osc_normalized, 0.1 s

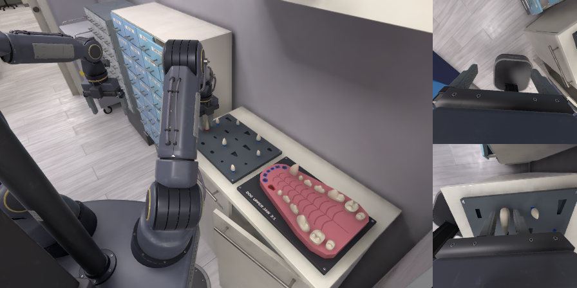R 570 -192 814, 0 -1 -100, 67 -74 0, 34. L 456 134 955, 0 0 -100, 0 -100 0, 110. Base. Camera -257 -352 1454, 74 11 -66, 11 -99 -4

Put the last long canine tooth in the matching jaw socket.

[0.000, 0.000, 0.000, 0.000, 0.000, 0.000, 1.00, 0.000, 0.000, 0.000, 0.000, 0.000, 0.000, -1.00, 0.000, 0.000, 0.000]
